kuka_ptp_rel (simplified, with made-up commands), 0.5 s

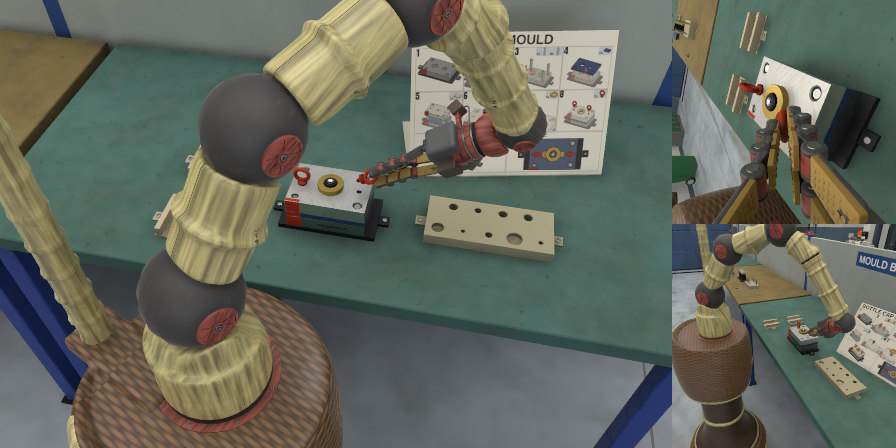R joints 16 30 29 86 41 80 95, 524 44 1000, -30 76 -57, 54 -35 -76, 7. Torso joints 273. Base. Camera -203 -402 1807, 53 40 -75, 59 -81 -2

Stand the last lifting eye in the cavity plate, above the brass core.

PTP_REL {A1 -6.11, A2 -11.76, A3 1.50, A4 6.49, A5 -7.62, A6 -14.46, A7 -11.52}
GRIP(0.4)
